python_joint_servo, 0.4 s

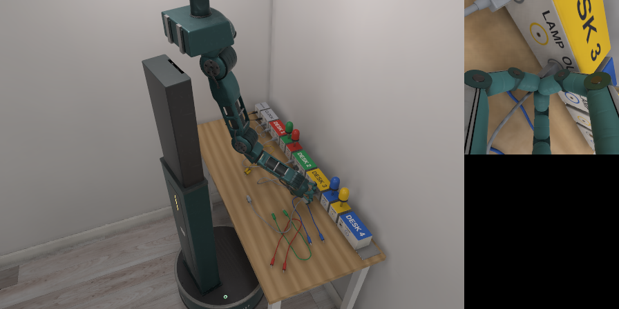R joints 55 10 54 35 -77 -10, 397 -229 39, 66 -17 -73, 20 -90 39, 0, tips 0 -10 138, 4 2 135, -9 5 138. Torso joints 839. Base. Camera -446 -1002 1287, 36 65 -67, 86 -52 -4
arm.servo_j([0.954, 0.172, 0.940, 0.618, -1.346, -0.172])
arm.gripper.move(0.000)
arm.move_thumb(0.000, -0.010, 0.138)
arm.move_index(0.004, 0.002, 0.135)
arm.move_middle(-0.009, 0.005, 0.138)
torso.move(0.839)
base.move(0.000, 0.000, 0.000)

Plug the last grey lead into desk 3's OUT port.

arm.servo_j([0.914, 0.235, 0.856, 0.631, -1.304, -0.156])
arm.gripper.move(0.021)
arm.move_thumb(0.000, 0.013, 0.116)
arm.move_index(-0.019, -0.011, 0.108)
arm.move_middle(0.018, -0.011, 0.105)
